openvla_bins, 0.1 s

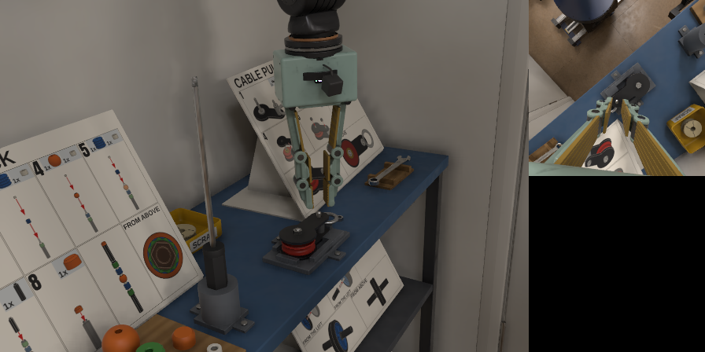R 92 27 985, 6 92 38, -99 11 -11, 23. Camera 495, -7 -92 -38

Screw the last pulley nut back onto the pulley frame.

130 127 131 126 100 117 34
